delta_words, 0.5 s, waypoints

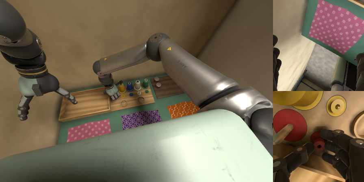R -176 644 327, 0 100 0, 67 1 -74, 16, tips 0 -16 144, 23 12 145, 0 18 147, -23 12 145. L -336 343 129, -22 91 -36, 82 37 43, 126, tips 0 76 145, 23 -74 147, 0 -74 147, -23 -74 147. Base. Head -12 60. Camera 1491, 0 87 50, 100 0 0

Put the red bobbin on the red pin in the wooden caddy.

R down 6 close 15t500505498i500500500m500491497r500501500 L right 0
